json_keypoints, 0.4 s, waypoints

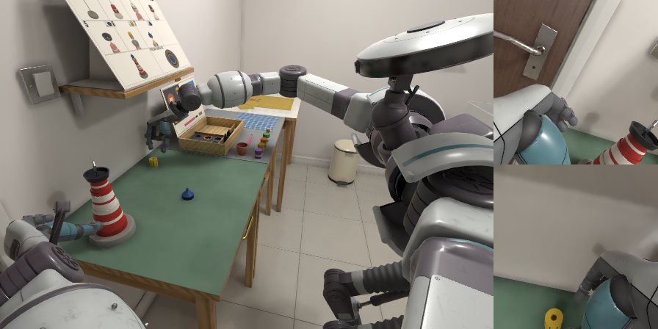R 941 -263 873, 5 33 -94, 98 -17 -1, 26, tips 21 26 153, 22 90 155, 9 55 93. L 829 281 946, 16 -85 -50, -98 -18 -2, 92, tips 21 -2 153, 30 -114 155, 6 -114 154. Base. Camera 358 620 1359, 19 -85 -49, -97 -23 3
{"right": {"points": [934.8, -302.6, 986.2, 918.4, -258.9, 873.3, 963.9, -266.9, 873.0], "thumb": [21.3, 25.8, 153.1], "index": [22.2, 90.0, 154.6], "middle": [8.7, 54.8, 92.9]}, "left": {"points": [809.9, 383.1, 1005.7, 774.6, 271.1, 944.7, 884.4, 291.1, 946.6], "thumb": [21.4, -1.8, 153.0], "index": [30.2, -113.6, 154.9], "middle": [5.6, -114.1, 154.4]}, "base": [0.0, 0.0, 0.000]}

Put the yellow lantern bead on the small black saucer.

{"right": {"points": [936.0, -289.3, 969.3, 922.4, -246.1, 856.3, 962.7, -253.3, 856.1], "thumb": [21.3, 29.3, 153.1], "index": [22.2, 86.5, 154.6], "middle": [8.6, 54.7, 93.0]}, "left": {"points": [809.9, 383.0, 1005.8, 774.9, 271.1, 944.7, 884.2, 291.0, 946.6], "thumb": [21.5, -2.7, 153.0], "index": [30.1, -112.8, 154.9], "middle": [5.6, -114.2, 154.4]}, "base": [0.1, 0.0, 0.000]}
